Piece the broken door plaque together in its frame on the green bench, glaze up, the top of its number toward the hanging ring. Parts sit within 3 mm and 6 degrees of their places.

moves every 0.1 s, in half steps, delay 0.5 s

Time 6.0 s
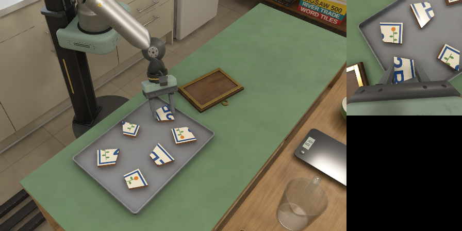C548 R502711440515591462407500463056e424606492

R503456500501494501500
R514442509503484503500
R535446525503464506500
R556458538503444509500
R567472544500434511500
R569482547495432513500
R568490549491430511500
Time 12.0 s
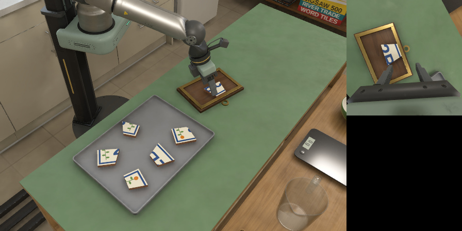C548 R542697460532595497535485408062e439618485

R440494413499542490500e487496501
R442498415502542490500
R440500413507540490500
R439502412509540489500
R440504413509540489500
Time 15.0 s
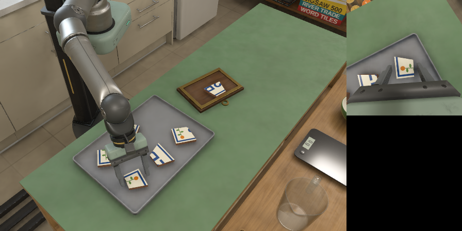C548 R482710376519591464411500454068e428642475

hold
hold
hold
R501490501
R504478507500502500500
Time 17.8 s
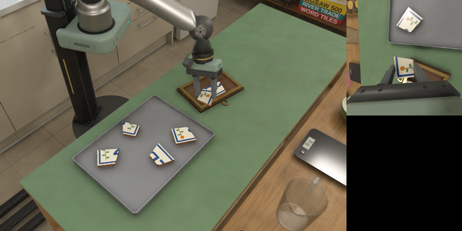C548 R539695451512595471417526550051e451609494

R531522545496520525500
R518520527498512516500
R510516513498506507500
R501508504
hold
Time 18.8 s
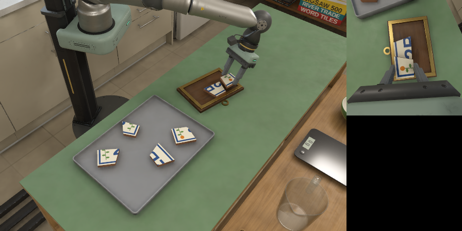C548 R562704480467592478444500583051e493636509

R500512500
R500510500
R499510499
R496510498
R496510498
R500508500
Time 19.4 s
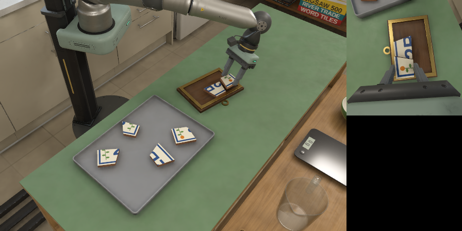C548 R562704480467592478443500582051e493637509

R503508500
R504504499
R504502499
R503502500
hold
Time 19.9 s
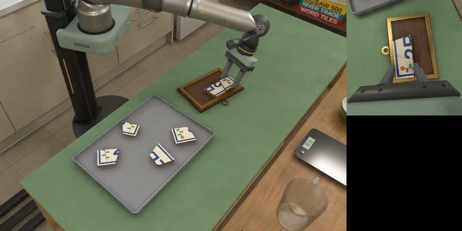C548 R561708480467592477443500582051e493638508

hold
R500500500500500500500
hold
hold
hold
R500500500500500500510
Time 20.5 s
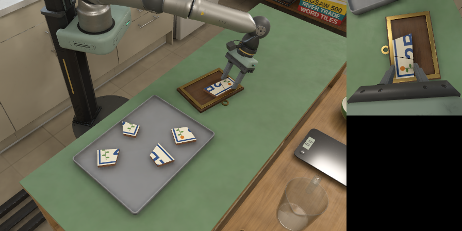C548 R562709480466591478444500583051e494639508

R500500500500500500507
hold
hold
hold
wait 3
R501500501
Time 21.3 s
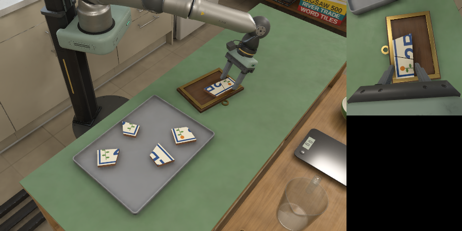C548 R562709480466592478444500583058e494639508

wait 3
R499490499499500499500
R497478494500500494500
R492462483502500479500
R482452470502500462519
R470450457502502446500
R462456445499504438500
R454464434496504440500
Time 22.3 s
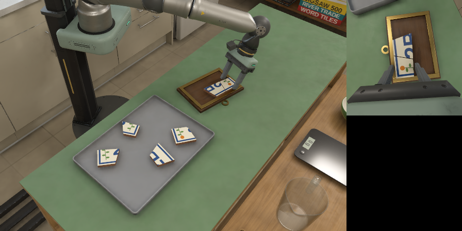C548 R562708480467592477444500583058e493638508

R448472428496506449500
R446480422495510463500
R443486416495514477500
R443494413496514490500
R443502413501514499500
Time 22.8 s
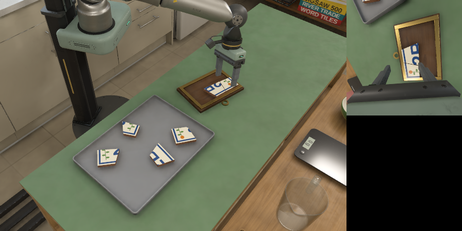C548 R556696470504597477449522583077e466619495

R442508415513514502500
R442512415524512502500
R444520418535510497500
R451526425544506489500
R459530439542502483500
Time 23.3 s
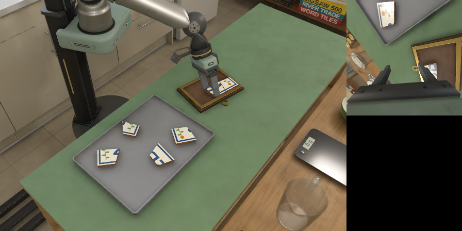C548 R540691448530590469467540586077e439612489

R469534455536502483500
R482530475523500489500
R493524490509500495500
R499512499503500497500
hold
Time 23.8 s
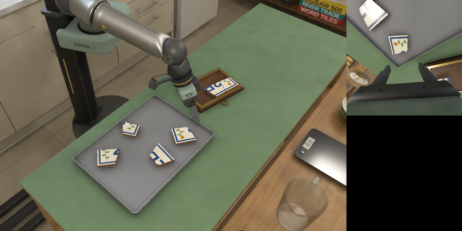C548 R525695426531595492477516596077e431628479

hold
hold
hold
R501512499
R503524500e504500502
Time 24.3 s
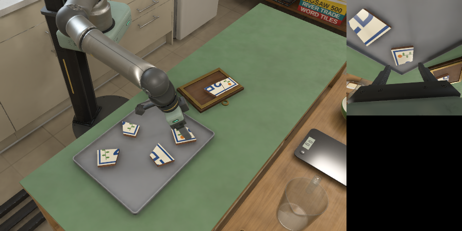C548 R520702420540591509478500598077e430642475

R501532501
R500532500
R499526499
R500516500
R501508501
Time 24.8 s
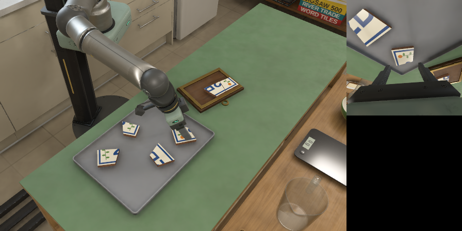C548 R520703419540591509478500598077e430642475

hold
R500500500
R500498500500500500476
hold
R500500500
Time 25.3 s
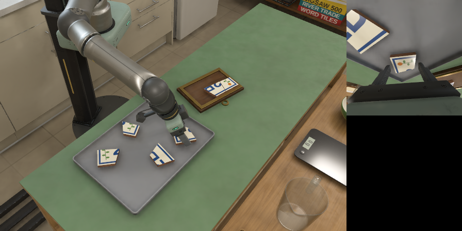C548 R520710419540591509478500598077e430644474

hold
hold
hold
R500490500499500501490
R500478503
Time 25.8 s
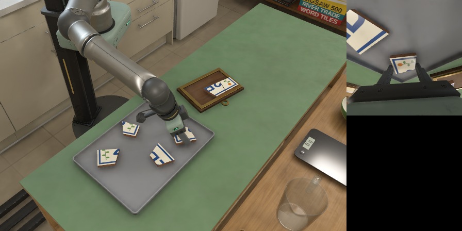C548 R520711419540591509478500598060e430644474

R505460514493498501500
R511448526487496504500
R520444547477494508500
R528452567470490509500
R532466583474484508500
R534480589483480505500
R536494590497478503500
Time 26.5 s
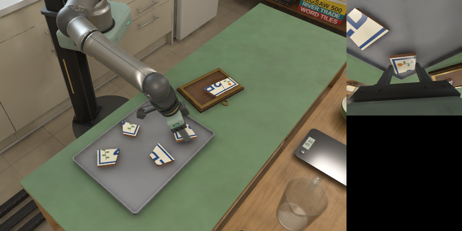C548 R520707420539592508478501598060e430640475

R536502590511476500500
R534514583523476498500
R530522576528476498500
R522528559528480498500
R516530540523486498500
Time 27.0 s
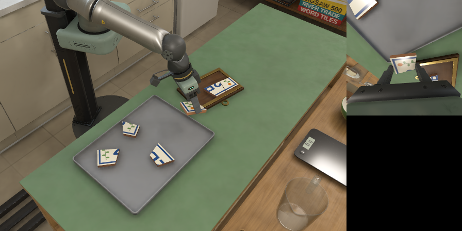C548 R527695437533594491467520592060e429620483

R509526521513492499500
R505520511506498500500
R500510503503500500500
hold
hold
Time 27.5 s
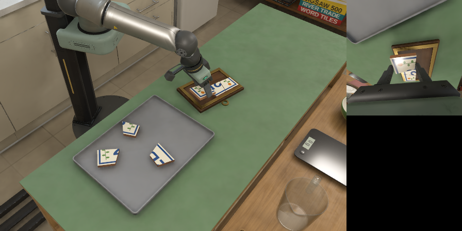C548 R537698460534593513447507585060e433627480

hold
R500500500
R500504500e497508497
R500508500
R500510500
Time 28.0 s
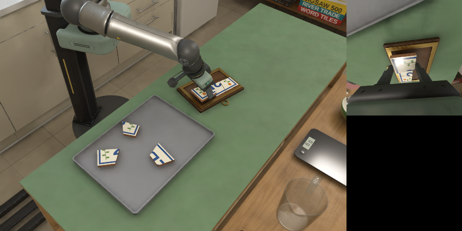C548 R539704464533591524443500582060e435632478

R501510501
R500510503
R501510504
R501510501
R501510499
R500508497
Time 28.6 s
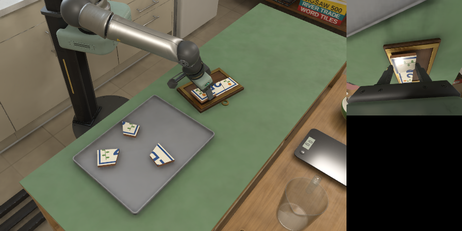C548 R539705464533591523443500582060e434634478

R500504497
R500502497
hold
hold
R501500499500500500510
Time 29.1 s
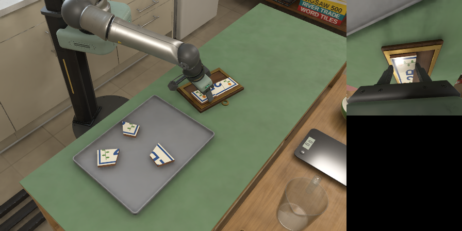C548 R539708465533591524443500582060e435635477

R501500499500500500507
hold
hold
hold
hold
R497490500497500500500
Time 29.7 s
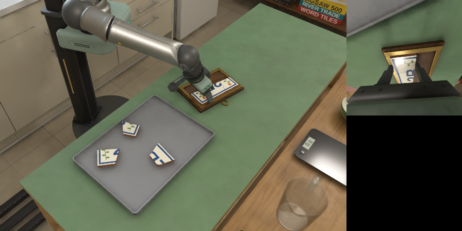C548 R539709464533591524443499582067e435636477

R493476496494498500500
R481460482482496501500
R466452469467494503511
R450452456457488504500
R438460443450484506500
R430470437450482508500e457436533
R427476434453482511500e458450529
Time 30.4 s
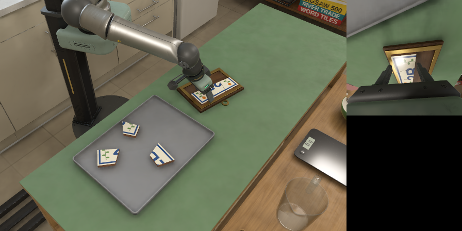C548 R539707464533592522443501582067e434633478

R424482429460480513500
R423486430466478513500
R423490430473478515500
R423494430480478516500
R421498428487476515500
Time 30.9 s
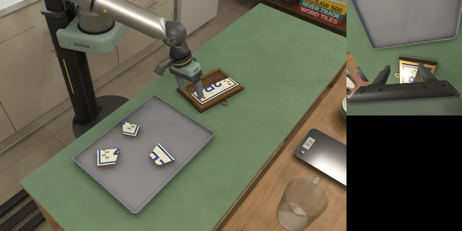C548 R524695451528595487433529568078e424614486

R420500427491476517500
R421502428495476518500
R423506430499476520500
R420510427501476521500
R423514430501476521500
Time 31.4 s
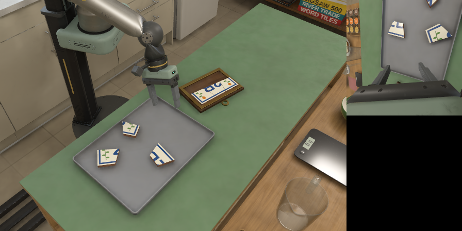C548 R502691431521591464416536541078e413608490

R423518430501476521500
R426522433502478523500
R438528443501480521500
R453530456498484516500
R471526472498492510500
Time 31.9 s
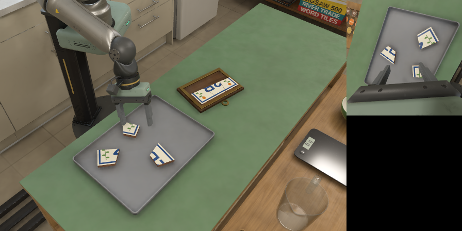C548 R482692414515592464405523521078e403616487

R489520488500496506500
R497512497
hold
hold
hold
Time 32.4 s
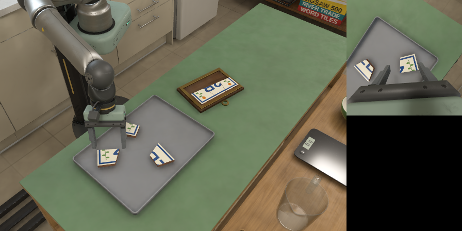C548 R461699395503595468400502499078e402626482

R500512500
R500526500
R501534499
R500532500
R500524500
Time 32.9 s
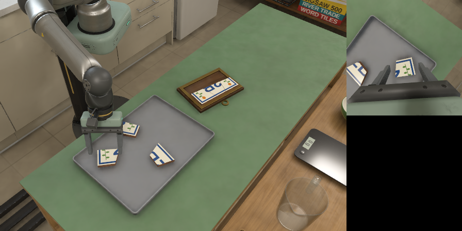C548 R459702394501595468400500497078e403628481

R500516500
R500508500
hold
R499500501500500500477
hold
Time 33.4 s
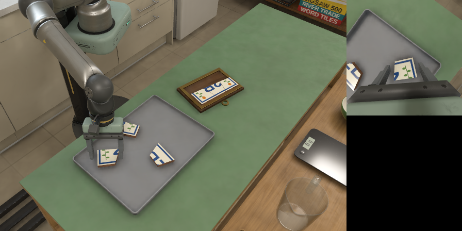C548 R459709393501595468400500497078e403631480

R500500500
hold
hold
R500500500500500500490
hold
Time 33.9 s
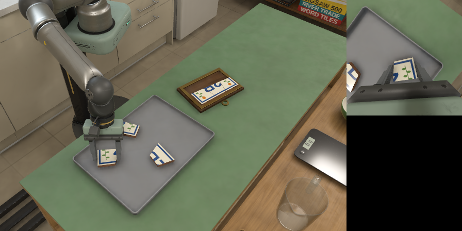C548 R459711394501595468400500497062e403632480

hold
R501490501
R505478506499494501500
R518464519500480506500
R533456535501466510500
R548460551501450513500
R556466562500438517500
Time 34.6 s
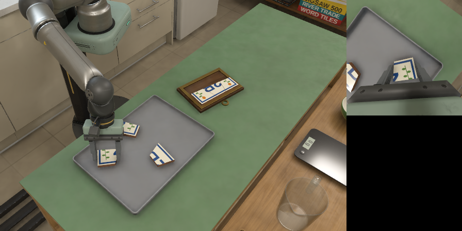C548 R459711394501595468400500497061e403632480

R562472568500434517500
R564478571498432516500
R563486570495430515500
R565488568494430514500
R566490570494432514500e506498500
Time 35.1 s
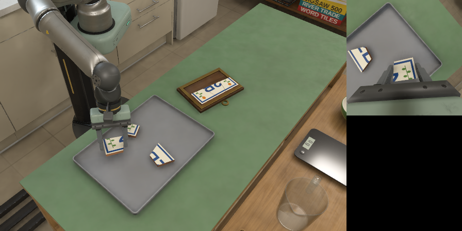C548 R466702401503595468404493472061e403626482

R563490570494432514500e510498499
R563494570494430514500
R564496571492430515500
R563496570492432515500
R564496571495430515500
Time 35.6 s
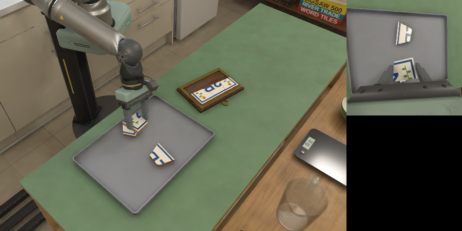C548 R484696420509594468444478420061e404620485

R564500571497430517500
R564502571497430517500
R563502570498430518500
R563502567501432518500e556524486
R565504568505432517500
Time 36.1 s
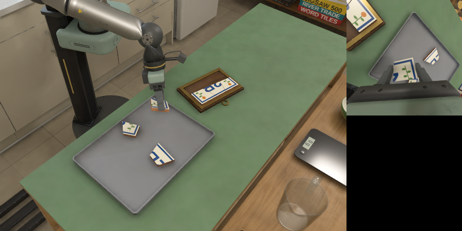C548 R502694439516594470510468406061e409619485

R562506568508430517500
R562506568511430520500
R562510568515430519500
R560512567521432519500
R558512564525434518500e599526517
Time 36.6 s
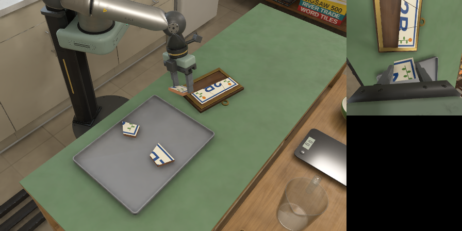C548 R520695459516597480572474435061e422622482

R558516561528436515500e600520527
R551516557528440512500e597526530
R541518546527452511500e584524531
R533518535522464506500e567514530
R521518522514478503500e543508522
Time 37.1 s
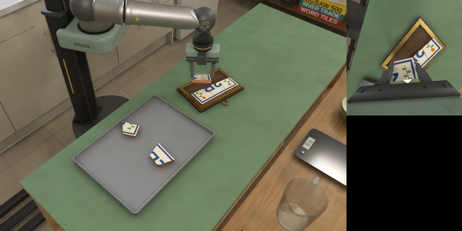C548 R537697478505600502600495493061e444632480

R510514510507488502500e522506512
R503506503e510502505
Re501498501
R500500500
hold
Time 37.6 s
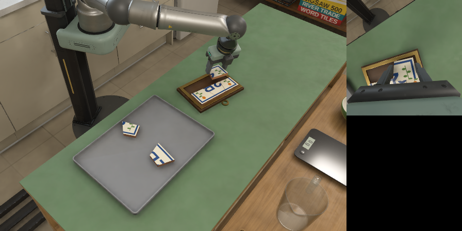C548 R551702492487596526590501543061e469637488

hold
R500504500
R500510500
R500512500
R500510500
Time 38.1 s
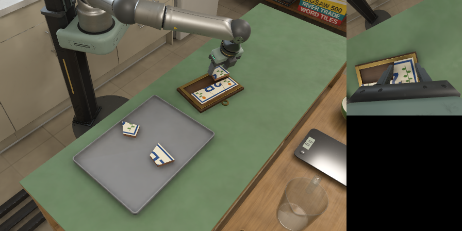C548 R552704493485595528588500547061e472638490

R501510499
R502510496
R502508496
R501508499
R501508501
R501506504
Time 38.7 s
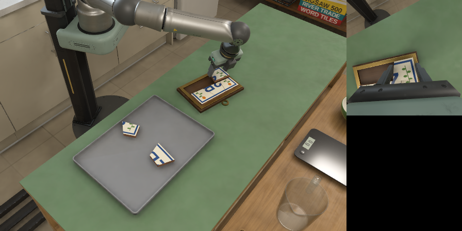C548 R552706493485595528588500547061e472639489

hold
R500502503
hold
hold
R500500500
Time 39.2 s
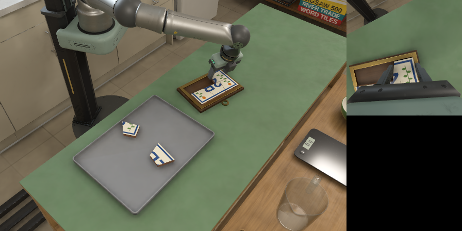C548 R552709493485595528588500547061e473641489

hold
hold
hold
R500500500500500500510
R500500500500500500507
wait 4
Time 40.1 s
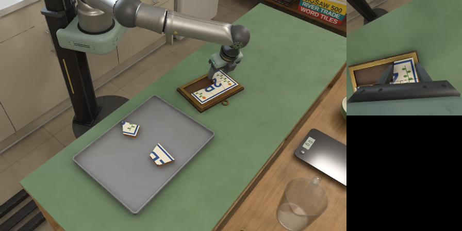C548 R552709493485595528588500547061e473641489

R499490499
R494478497497500497500
R483462485486504488500
R468452469474508478500
R450452453464510471500
R439460445460512466500
R432468437460516466500
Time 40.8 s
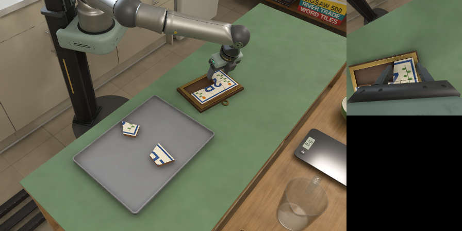C548 R552709493485595528588500547068e473640489

R427474434464516471500
R426482433471514475500
R424486431476516481500
R424490429483516488500
R424494429489516494500
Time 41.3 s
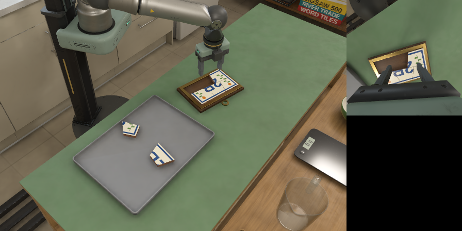C548 R544698485504600506590494542068e449621486

R421496426494516500500
R423500427500516503500
R423504427504516507500
R423506427505516511500
R423510427507516513500
